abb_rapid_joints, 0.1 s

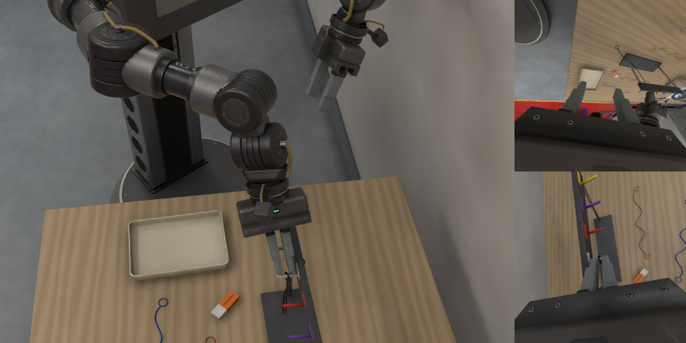R joints 103 18 -104 50 -69 -9 -30, 789 -296 220, 52 -16 -84, -46 -88 -11, 8. L joints 109 6 -86 70 -74 23 46, 593 -45 309, 5 -47 -88, 89 -38 26, 50. Torso joints 694. Camera 1206 -696 1123, -51 41 -76, 63 77 0
T_ROB_R: MoveAbsJ [102.9,18.1,-103.9,49.6,-68.9,-9.1,-29.7], vmax, fine, tool0;
T_ROB_R: g_MoveTo 8.4;
T_ROB_L: MoveAbsJ [108.6,6.3,-85.8,69.8,-73.9,23.1,45.9], vmax, fine, tool0;
T_ROB_L: g_MoveTo 50.4;
Set_torso [693.6];

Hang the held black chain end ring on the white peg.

T_ROB_R: g_MoveTo 9.2;
